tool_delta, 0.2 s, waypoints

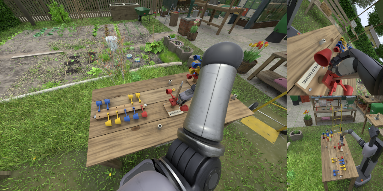R 243 515 362, -10 99 4, -96 -9 -26, 1, tips 13 32 104, 20 46 105, 6 46 105, -8 36 46. Base. Head -33 50. Camera 645, 0 77 64, 100 0 0

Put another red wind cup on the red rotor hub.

R498501501500500497499t501514495i499494498m499493496r500500500 B500500500 E501500
